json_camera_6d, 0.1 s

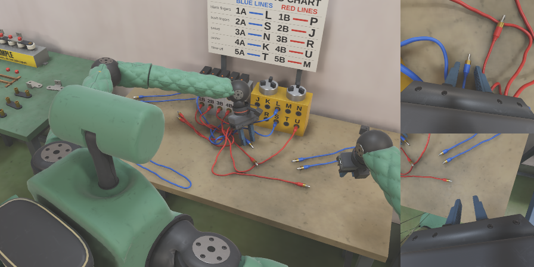R 455 121 1224, 2 42 91, 100 -4 0, 27. L 191 28 1594, 22 90 37, -84 37 -39, 34. Base. Camera 1076, -3 -76 -65
{"right": {"position": [0.455, 0.121, 1.224], "rotation": [-0.040, -0.908, 0.417, 0.999, -0.043, 0.002], "gripper": 0.027}, "left": {"position": [0.191, 0.028, 1.594], "rotation": [0.492, 0.226, -0.841, -0.842, 0.371, -0.393], "gripper": 0.034}, "base": [0.000, 0.000, 0.000]}

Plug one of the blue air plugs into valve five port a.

{"right": {"position": [0.455, 0.121, 1.224], "rotation": [-0.040, -0.908, 0.416, 0.999, -0.044, 0.002], "gripper": 0.027}, "left": {"position": [0.191, 0.030, 1.594], "rotation": [0.492, 0.225, -0.841, -0.841, 0.371, -0.393], "gripper": 0.000}, "base": [0.000, 0.000, 0.000]}
